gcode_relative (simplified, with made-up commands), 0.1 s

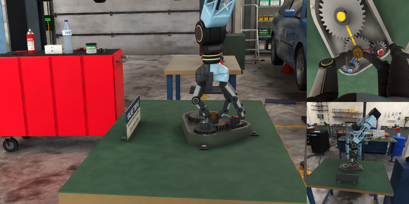R 493 -275 82, -4 2 -100, -80 59 5, 22, tips 0 -24 175, 30 98 176, 0 21 178, -30 95 176. Camera 1228 838 446, -40 -88 -24, -91 42 -3

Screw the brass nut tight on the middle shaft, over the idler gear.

G91 G1 X0.0 Y0.0 Z0.0 A0.0 B-0.1 C0.3 S8.2
M100 (thumb) 0.0 -14.0 6.0
M100 (middle) 0.0 19.5 10.5
